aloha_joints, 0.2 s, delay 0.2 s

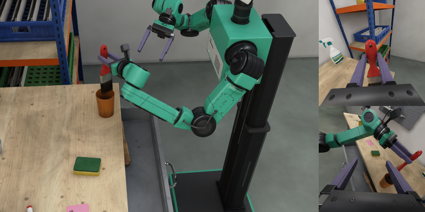R joints 16 43 -4 138 -104 70 -19, 377 -17 477, 47 76 -44, 88 -45 16, 80. L joints 30 14 -12 93 -105 60 -47, 553 -25 462, 48 -85 -21, -87 -49 -1, 29. Torso joints 882. Camera 540 1217 1323, -12 -73 -67, -99 12 5
[0.516, 0.244, -0.218, 1.620, -1.835, 1.053, -0.824, 0.36, 0.271, 0.743, -0.065, 2.416, -1.816, 1.217, -0.332, 1.00, 0.882]

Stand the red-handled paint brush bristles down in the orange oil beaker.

[0.507, 0.205, -0.277, 1.497, -1.854, 0.994, -0.918, 0.02, 0.271, 0.743, -0.066, 2.417, -1.816, 1.217, -0.331, 1.00, 0.882]
